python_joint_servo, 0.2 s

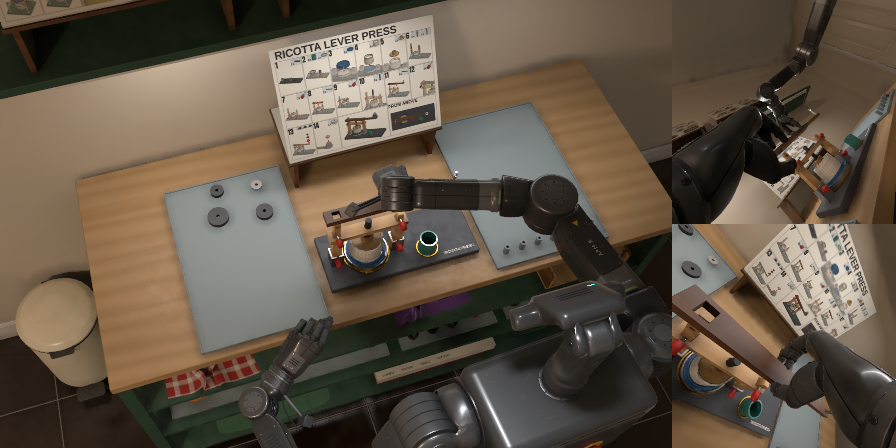R joints 90 -2 -92 65 52 -88 67, 574 40 242, -3 -26 -97, 100 -5 -1, 27, tips 16 25 124, 25 67 125, 7 67 125, -10 43 56, -22 42 51. L joints -18 35 14 97 144 -67 -122, 360 282 167, 67 -65 -36, 2 50 -87, 16, tips 15 -25 124, 15 -69 126, 7 -44 74, -10 -40 66, -22 -39 59. Torso joints 368. Base. Camera -263 500 1708, 48 -19 -86, -35 -94 1
right.servo_j([1.573, -0.031, -1.610, 1.143, 0.908, -1.532, 1.161])
right.gripper.move(0.027)
right.move_thumb(0.016, 0.025, 0.124)
right.move_index(0.025, 0.067, 0.125)
right.move_middle(0.007, 0.067, 0.125)
right.move_ring(-0.010, 0.043, 0.056)
right.move_little(-0.022, 0.042, 0.051)
left.servo_j([-0.313, 0.610, 0.253, 1.689, 2.513, -1.176, -2.121])
left.gripper.move(0.016)
left.move_thumb(0.015, -0.025, 0.124)
left.move_index(0.015, -0.069, 0.126)
left.move_middle(0.007, -0.044, 0.074)
left.move_ring(-0.010, -0.040, 0.066)
left.move_little(-0.022, -0.039, 0.059)
torso.move(0.368)
base.move(0.000, 0.000, 0.000)

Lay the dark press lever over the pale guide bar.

right.servo_j([1.561, -0.029, -1.616, 1.148, 0.899, -1.525, 1.172])
right.gripper.move(0.012)
right.move_thumb(0.021, 0.065, 0.106)
right.move_index(0.021, 0.046, 0.117)
right.move_middle(0.005, 0.047, 0.116)
left.servo_j([-0.312, 0.609, 0.252, 1.687, 2.513, -1.178, -2.123])
left.gripper.move(0.015)
left.move_index(0.015, -0.069, 0.125)
left.move_middle(0.006, -0.043, 0.074)
left.move_ring(-0.010, -0.041, 0.065)
left.move_little(-0.021, -0.039, 0.059)
